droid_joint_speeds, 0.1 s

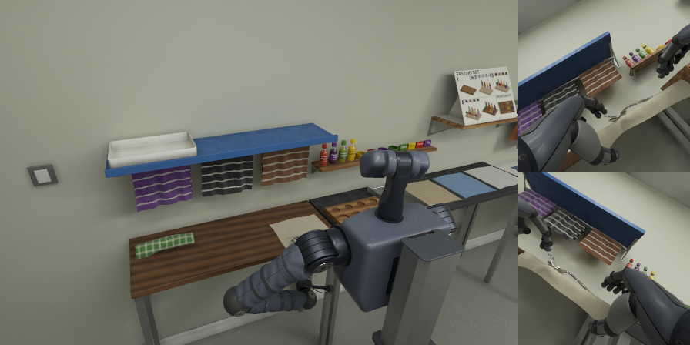R joints 40 42 -114 114 -80 -88 117, 412 -85 848, 88 25 -40, 38 11 92, 65, tips 15 7 125, 21 87 126, 4 87 126, -12 89 122, -28 90 108. L joints 24 46 -95 115 -87 -80 115, 407 105 847, 89 -20 -40, -39 8 -92, 66, tips 15 -6 125, 24 -87 126, 6 -88 125, -10 -41 66, -22 -39 59. Torso joints 682. Base. Camera -568 616 1816, 84 -29 -45, -32 -95 -1

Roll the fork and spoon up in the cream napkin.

[-0.13, -0.20, 0.01, -0.53, -0.49, -0.29, 0.28, 0.40, -0.010, -0.107, 0.000, 0.000, 0.059, -0.010, 0.000, 0.035, 0.000, 0.000, 0.000, 0.000, 0.000, 0.000, 0.000, -0.05, -0.25, -0.01, -0.61, -0.59, -0.34, 0.44, 0.31, 0.000, 0.000, 0.000, 0.000, 0.000, 0.000, 0.000, 0.000, 0.000, 0.000, 0.000, 0.000, 0.000, 0.000, 0.000, 0.000, 0.000, 0.000, 0.00]
